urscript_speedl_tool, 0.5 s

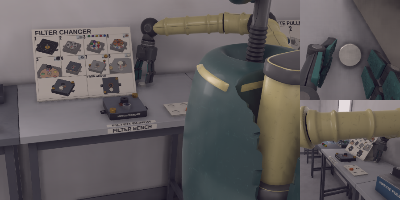R -3 680 1758, -10 99 -14, -83 0 56, 52. Base. Camera 717, 2 41 91, 100 -4 0

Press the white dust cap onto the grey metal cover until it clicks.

speedl(in_tool([0.001, 0.000, 0.022, 0.00, 0.00, 0.00]), a=5)
rq_move(136)
set_base([0.000, 0.000, 0.000])
